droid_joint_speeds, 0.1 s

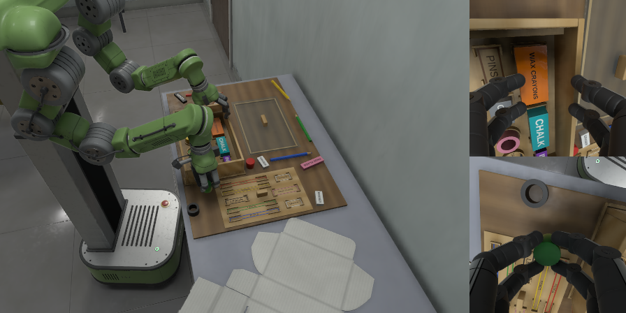R joints 1 -36 78 74 113 150 -3, 423 -225 90, 5 -8 -100, -47 88 -9, 8, tips 19 -12 146, 18 12 146, -18 11 146, -18 -12 145. L joints -24 -31 58 95 118 135 -19, 435 95 90, 32 7 -94, 92 20 33, 50, tips 19 33 147, 18 -33 146, -18 -33 147, -18 34 146. Torso joints 687. Base. Camera 527 -892 964, -2 67 -74, 100 2 0

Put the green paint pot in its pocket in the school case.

[-0.26, 0.49, 0.15, -0.57, -0.28, 0.28, 0.14, 1.00, -0.008, 0.018, -0.002, 0.000, -0.010, 0.000, 0.000, -0.010, -0.001, 0.000, 0.009, 0.001, 0.59, 0.07, 0.53, -0.53, 0.09, 0.42, -1.17, 0.60, 0.000, 0.000, 0.000, 0.000, 0.000, 0.000, 0.000, 0.000, 0.000, 0.000, 0.000, 0.000, 0.000, 0.000, 0.000, 0.00]
